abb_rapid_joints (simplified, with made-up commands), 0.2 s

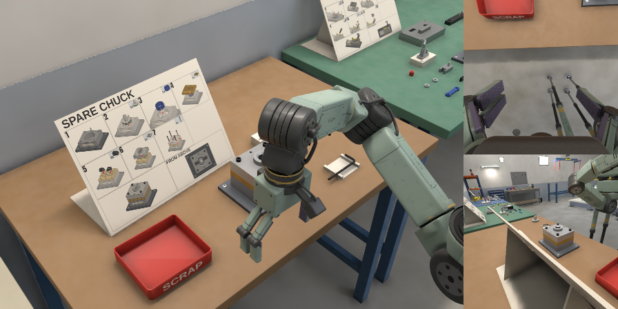R joints 11 116 -56 103 -54 113 -71, 471 284 217, 0 0 -100, -3 -100 0, 120. Torso joints 566. Base. Camera 81 730 880, 59 -51 -63, -66 -75 -1
MoveAbsJ [11.2,116.1,-55.7,102.6,-53.9,113.4,-70.8], v10, fine, tool0;
g_MoveTo 119.9;
Set_torso [565.7];
Set_base [0.0,0.0,0.0];

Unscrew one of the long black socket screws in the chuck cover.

MoveAbsJ [16.8,118.9,-58.0,102.8,-52.3,110.2,-55.0], v150, fine, tool0;
g_MoveTo 79.9;
Set_base [-0.1,0.2,0.0];
